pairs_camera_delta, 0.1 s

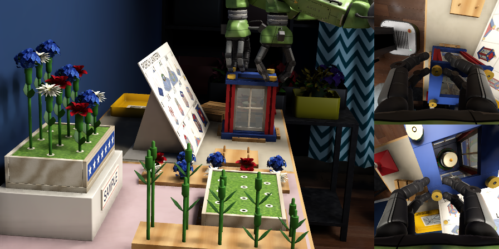R 161 -182 1969, 3 97 24, -32 24 -91, 23, tips 19 -21 146, 18 19 146, -18 21 147, -18 -21 147. L 255 -141 1830, -3 98 20, -100 -3 0, 29, tips 19 23 146, 18 -22 146, -18 -22 145, -18 21 145. Base. Camera 537, 3 -96 -26

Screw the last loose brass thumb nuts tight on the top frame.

R: position x=+0 y=+1 z=+1 rotation rx=+0.0 ry=-0.2 rz=-0.1 grip=+5 thumb thumb_x=+0 thumb_y=-2 thumb_z=+0 index index_x=+0 index_y=+3 index_z=+1 middle middle_x=+0 middle_y=+3 middle_z=+0 ring ring_x=+0 ring_y=-3 ring_z=+0 | L: position x=+0 y=+0 z=+0 grip=+1 thumb thumb_x=+0 thumb_y=+0 thumb_z=+0 index index_x=+0 index_y=+0 index_z=+0 middle middle_x=+0 middle_y=-1 middle_z=+1 ring ring_x=+0 ring_y=+2 ring_z=+1 | base forward=+0 left=+0 turn_left=+0.0
